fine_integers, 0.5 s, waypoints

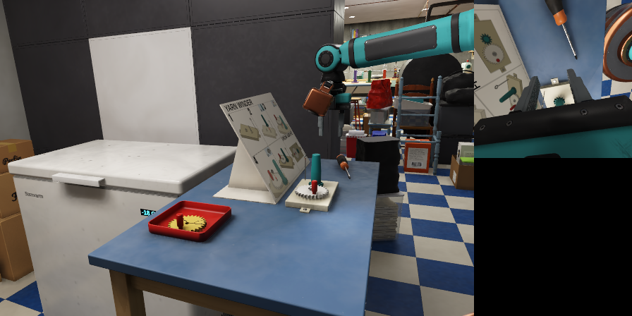R 648 63 147, 0 1 -100, -91 -42 0, 48. Camera 65 974 347, 73 -64 -25, -67 -74 -5
64829,6317,14658,-26393,16913,100,4755

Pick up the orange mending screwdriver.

68822,-7644,7896,-28317,13500,30,4806
